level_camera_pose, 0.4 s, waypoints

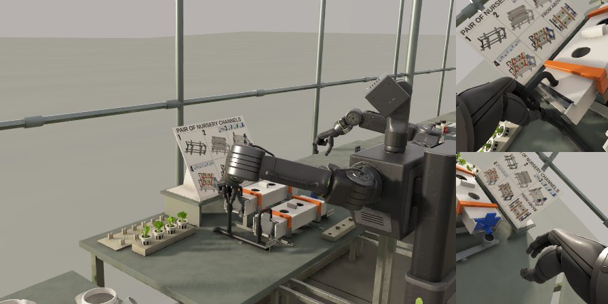R 413 489 2002, -13 99 5, -92 -14 37, 27, tips 12 19 104, 20 59 106, 6 60 106, -8 34 56, -18 33 50. L 19 584 1637, 0 99 12, 54 10 -84, 3, tips 12 -30 104, 20 -46 105, 5 -47 104, -9 -36 47, -19 -35 42. Base. Camera 1545, 0 24 97, 100 -2 0
R603622750487599505408486537027t500500500i500500500m500500500r500500500l500500500 L505646659500599512554510416003t500500500i500500500m500500500r500500500l500500500 B500500500

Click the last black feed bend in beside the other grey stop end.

R603622750487599505408486537028m500499500r500500499 L504645659500599512554510417000t501492498i499503499m500502499
